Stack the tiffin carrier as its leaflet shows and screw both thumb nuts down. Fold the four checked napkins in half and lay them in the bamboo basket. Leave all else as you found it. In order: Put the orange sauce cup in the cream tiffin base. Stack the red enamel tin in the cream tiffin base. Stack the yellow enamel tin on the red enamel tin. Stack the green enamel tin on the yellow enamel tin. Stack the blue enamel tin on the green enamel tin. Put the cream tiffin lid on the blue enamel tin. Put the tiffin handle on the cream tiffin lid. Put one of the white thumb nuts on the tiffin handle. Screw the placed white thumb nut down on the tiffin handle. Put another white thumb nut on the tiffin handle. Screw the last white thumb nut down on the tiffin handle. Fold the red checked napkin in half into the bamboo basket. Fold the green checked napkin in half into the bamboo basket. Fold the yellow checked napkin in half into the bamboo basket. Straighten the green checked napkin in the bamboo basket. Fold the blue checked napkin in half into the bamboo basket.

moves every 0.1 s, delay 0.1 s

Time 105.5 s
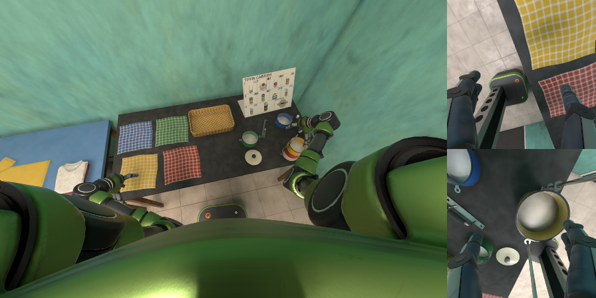C564 R615700371500600499565499424126t500425645i512574647m488574646e579645287 L379699288500600500524500597126t500575645i512426647m488426647e453654238

R486503510501478500500
R482504510500479500500
R475506511500484501500
R467509511
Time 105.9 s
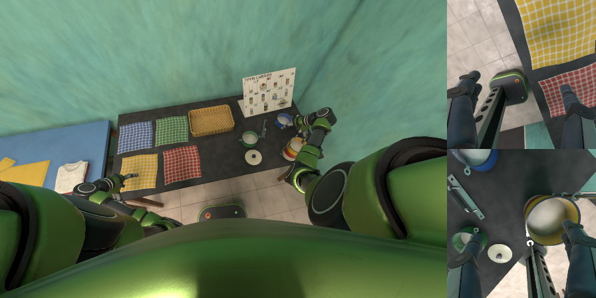C564 R610702375501600500582500442126t500425645i512574647m488574646e579643291 L379699288500600500524500597126t500575645i512426647m488426647e453654238

R457512511
R449515511500501500500
R444517511500503500500
R442518511500504500500
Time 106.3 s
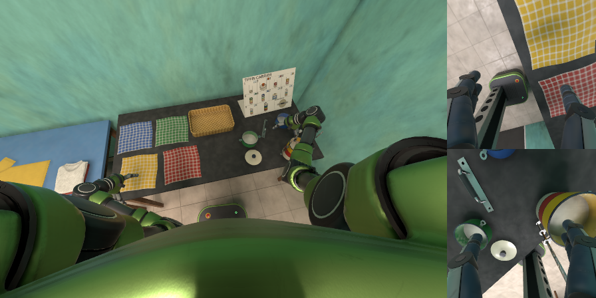C564 R596706379500600500584500446126t500425645i512574647m488574646e574645291 L379699288500600500524500597126t500575645i512426647m488426647e453654238

R441518511501504500500
R441519511501504500500
R440519511501504500500
R441518512501504500500
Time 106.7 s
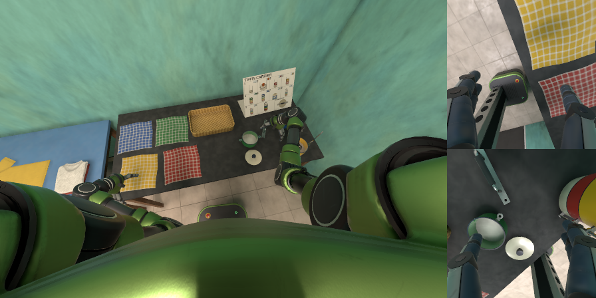C564 R577713383500600500582499442126t500425645i512574647m488574646e567646290 L379699288500600500524500597126t500575645i512426647m488426647e453654238

R441518511501504500500
R444519511500504501500
R454521508
R466523506501502501500
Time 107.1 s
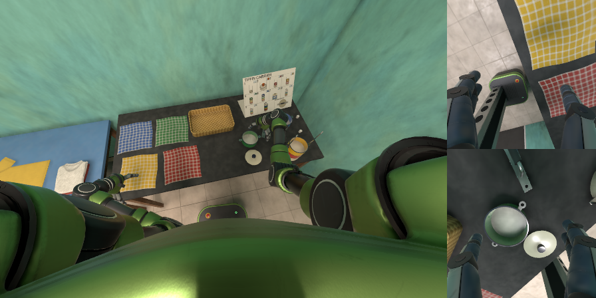C564 R558719387500600499579499439126t500425645i512574647m488574646e561646293 L379699288500600500524500597126t500575645i512426647m488426647e454654238

R480526503501501500500
R490527501
R496524500
R499518499
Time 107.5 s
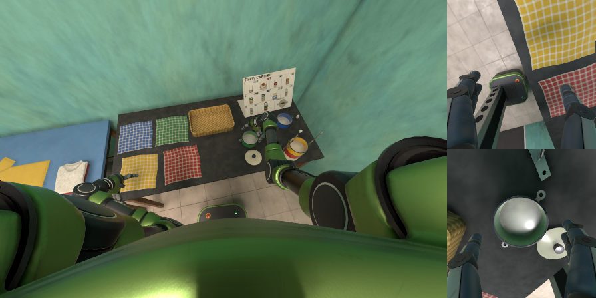C564 R552728388500600500578499438126t500425645i512574647m488574646e560644296 L379699288500600500524500597126t500575645i512426647m488426647e454654238

R500511499
hold
hold
R501500499
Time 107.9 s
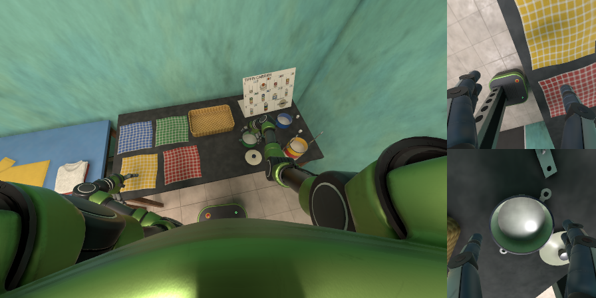C564 R551732388500600500578500438126t500425645i512574647m488574646e560643297 L379699288500600500524500597126t500575645i512426647m488426647e454654238

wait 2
R500500499
R500502499
R500504499
R500505499
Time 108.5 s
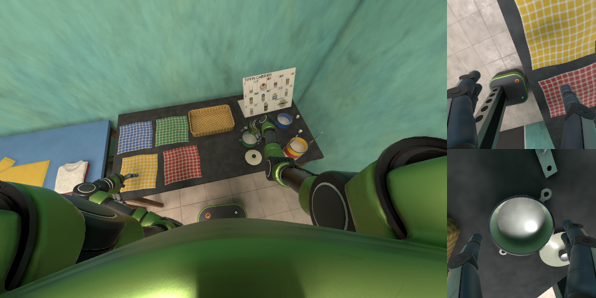C564 R551732388500600500578500437126t500425645i512574647m488574646e560643297 L379699288500600500524500597126t500575645i512426647m488426647e454654238

R500506499
R500506499
R500507499
R501507499
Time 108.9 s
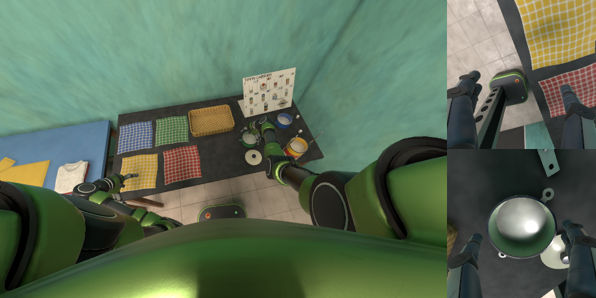C564 R551735388500600500578500437126t500425645i512574647m488574646e560643299 L379699288500600500524500597126t500575645i512426647m488426647e454654238

R501507499
R501506499
R500506499
R500505499
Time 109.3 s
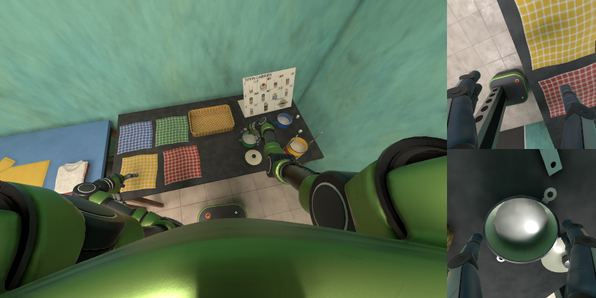C564 R551737388500600500578500437126t500425645i512574647m488574646e560642300 L379699288500600500524500597126t500575645i512426647m488426647e454654238

R500504499
hold
hold
hold
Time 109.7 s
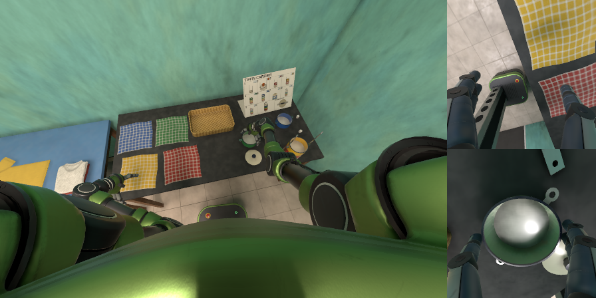C564 R551738388500600500578500438126t500426646i512572647m488572647e560641301 L379699288500600500524500597126t500575645i512426647m488426647e454654238

Rt500501500i500499500m500499500
Rt500505500i500495500m500494500
Rt500505500
Rt500505500i500496500m500495500
Rt500505500i500496500m500495500
Rt500505500i500496500m500495500
Rt500499500i500496500m500495500
Rt500501500i500501500m500499500
Rt500511503i500494502m500493502
Rt500522504i500487503m500487503
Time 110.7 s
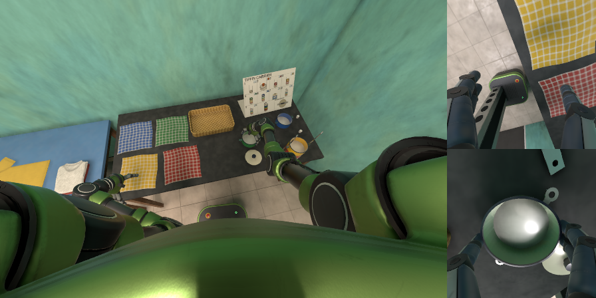C564 R551738388500600500578500438116t500432645i512566647m488565646e560641301 L379699288500600500524500597126t500575645i512426647m488426647e453654238

Rt500527503i500481503m500480503
Rt500524503
Ri500480503m500478503
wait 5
R501500499
hold
hold
hold
R501495498
R501491498
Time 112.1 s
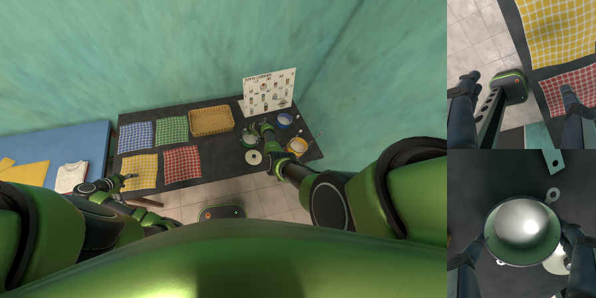C564 R552738388500600500578500437112t500436646i512565647m488565647e560641301 L379699288500600500524500597126t500575645i512426647m488426647e454654238

R501483499
R500476499
R500469500
R501464498
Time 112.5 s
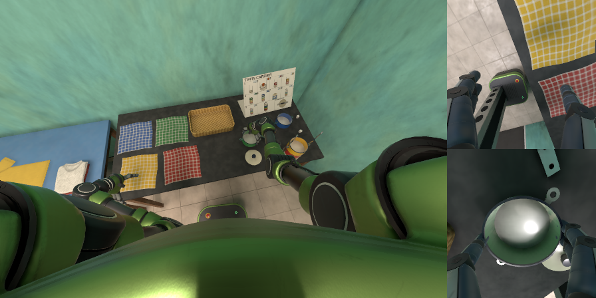C564 R552733388500600500578500437112t500436646i512564647m488565647e560644297 L379699288500600500524500597126t500575645i512426647m488426647e453654238

R504458498
R508454496500501500500
R514450495
R519449492
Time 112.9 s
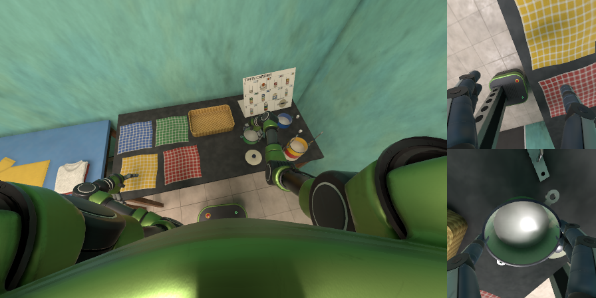C564 R553720387500600500578500437112t500436646i512564647m488565647e560646291 L379699288500600500524500597126t500575645i512426647m488426647e454654238

R524448490499501500500
R526448489499502500500
R527448489
R528448489500502500500
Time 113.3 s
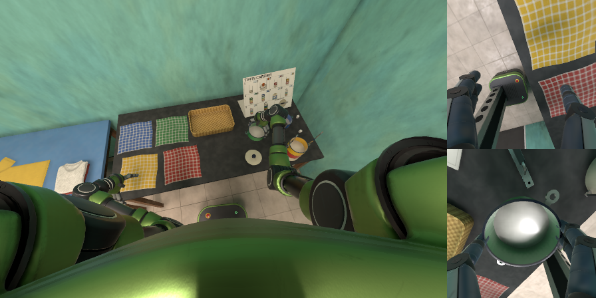C564 R561703385500600500577500436112t500436646i512564647m488565647e562648287 L379699288500600500524500597126t500575645i512426647m488426647e453654238

R528449489
R528449489500502500500
R528449489
R527449489499502500500
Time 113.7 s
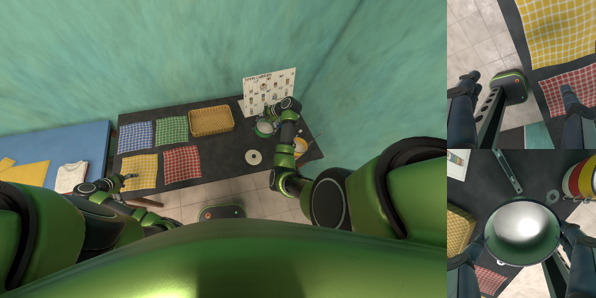C564 R570686382500600501576501434112t500436646i512564647m488565647e565648287 L379699288500600500524500597126t500575645i512426647m488426647e453654238

R529450488
R530453487499502500500
R535461486
R539470484
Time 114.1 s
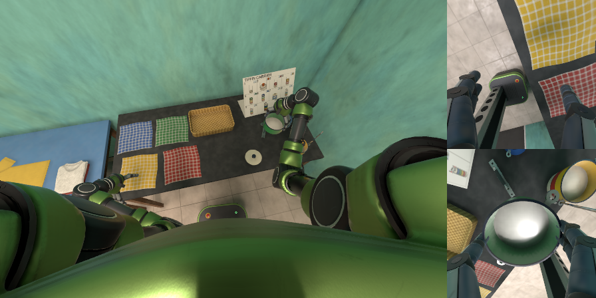C564 R579671378500600500574500433112t500436646i512564647m488565647e569646289 L379699288500600500524500597126t500575645i512426647m488426647e453654238

R545481483
R550488481
R553494480
R555497479
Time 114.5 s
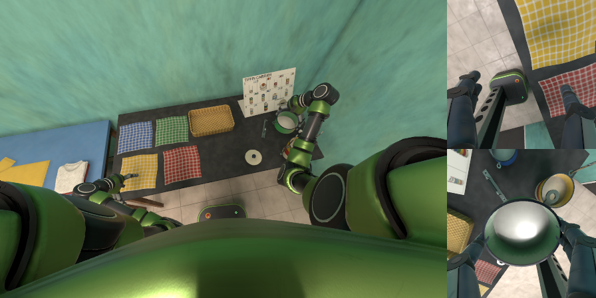C564 R594665373500600500574500433112t500436646i512564647m488565647e575645290 L379699288500600500524500597126t500575645i512426647m488426647e453654238

R555498479
R554498479t500522502m500477503
R552498480
R548500481
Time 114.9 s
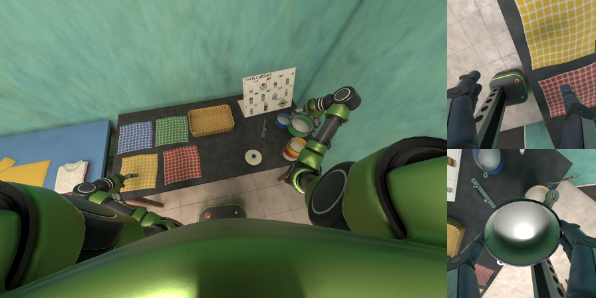C564 R612664366500600500574500433111t500436646i512564647m488565647e582643289 L379699288500600500524500597126t500575645i512426647m488426647e453654238

R538507485
R526514489
R514520493
R505522496
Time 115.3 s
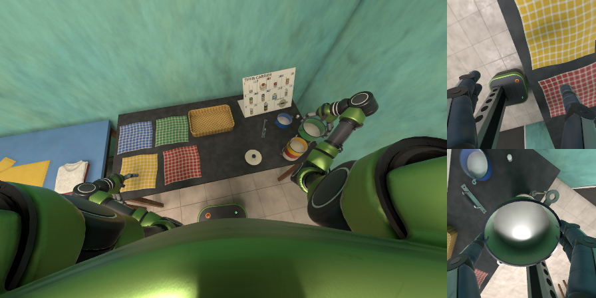C564 R624667362500600500574500433111t500436646i512564647m488565647e586643288 L378699288500600500524500597126t500575645i512426647m488426647e453654238

R501520497
R499516498
R500509498
hold
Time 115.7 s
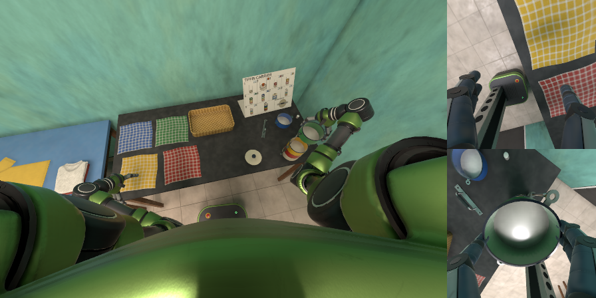C564 R625674362500600500574500433111t500436646i512564647m488565647e585643287 L379699288500600500524500597126t500575645i512426647m488426647e453654238

hold
hold
R499499499
hold
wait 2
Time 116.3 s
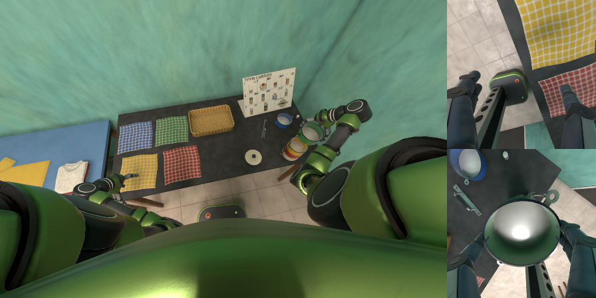C564 R625675362500600500574500433111t500436646i512564647m488565647e585644286 L379699288500600500524500597126t500575645i512426647m488426647e453654238

R498498499
hold
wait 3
R499499501498500499500
R499499503495500499500
